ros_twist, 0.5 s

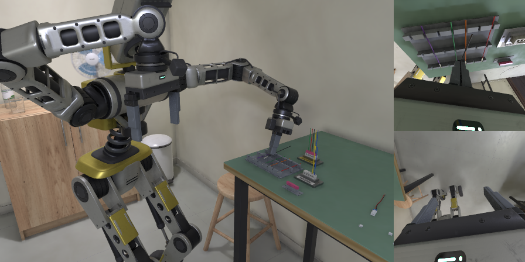R 387 -259 314, 0 0 -100, 0 -100 0, 110. L 439 281 59, -6 -39 -92, 76 -62 21, 1. Base. Camera 820 -722 534, -54 76 -35, 82 57 -3

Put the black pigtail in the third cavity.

right_twist: {linear: {x: 0.000, y: 0.000, z: 0.000}, angular: {x: 0.00, y: 0.00, z: 0.00}}
right_gripper: {position: 0.110}
left_twist: {linear: {x: 0.057, y: -0.014, z: 0.016}, angular: {x: 0.23, y: -0.54, z: -0.41}}
left_gripper: {position: 0.000}
cmd_vel: {linear: {x: 0.000, y: 0.000}, angular: {z: 0.000}}
